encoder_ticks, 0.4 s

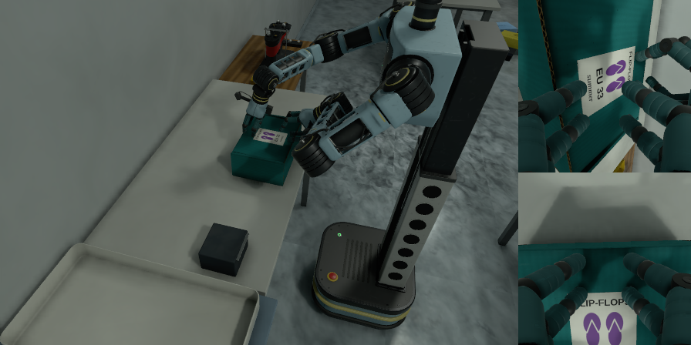R joints 60 11 -76 74 -133 83 -26, 540 -11 889, 25 -2 -97, -5 -100 0, 33, tips 18 -25 131, 19 25 131, -19 25 131, -19 -25 131. L joints 48 21 -98 118 -5 -95 -85, 401 -5 907, 77 -4 -64, 64 -4 77, 30, tips 19 23 131, 19 -24 131, -19 -23 131, -19 23 131. Torso joints 764. Base. Camera 192 1078 1709, 21 -71 -68, -96 -28 -1
2734,2168,1184,2891,531,2990,1750,33,18,-25,131,19,25,131,-19,25,131,-19,-25,131,2596,2284,930,3390,1989,964,1080,30,19,23,131,19,-24,131,-19,-23,131,-19,23,131,764,0,0,2048

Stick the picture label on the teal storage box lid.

2726,2191,1179,2955,520,3007,1785,33,18,-25,131,19,25,131,-19,27,132,-19,-26,132,2601,2378,916,3485,1974,963,1085,59,19,38,131,19,-38,131,-19,-38,131,-19,38,131,764,0,0,2048
